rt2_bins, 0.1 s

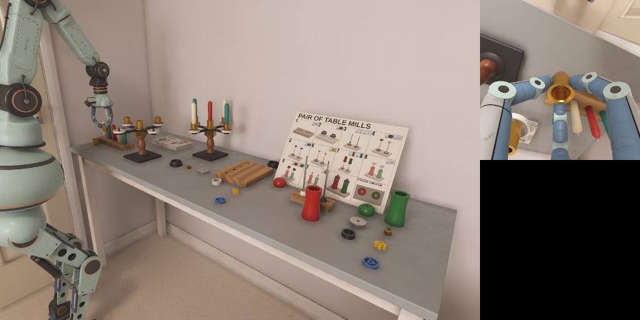R 305 47 154, 1 0 -100, 10 99 0, 22, tips 0 -19 146, 17 11 145, -16 10 146. Base. Camera -344 -1303 475, 73 59 -33, 63 -77 3

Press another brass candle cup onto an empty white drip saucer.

0 129 110 141 128 128 127 204 128 128 128 128 128 128 128 128 128 128 128 128
